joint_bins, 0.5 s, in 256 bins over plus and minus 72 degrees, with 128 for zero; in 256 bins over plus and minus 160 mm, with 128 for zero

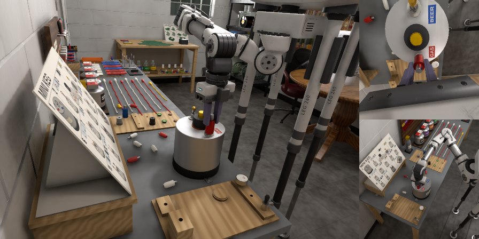R joints 52 110 -87 125 108 -81 169, 617 89 212, 0 1 -100, -99 11 0, 26. Torso joints 657. Base. Camera 1103 533 518, -57 -70 -43, -80 60 7

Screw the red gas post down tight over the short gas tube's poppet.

128 127 129 128 127 127 109 95 128 128 128 128
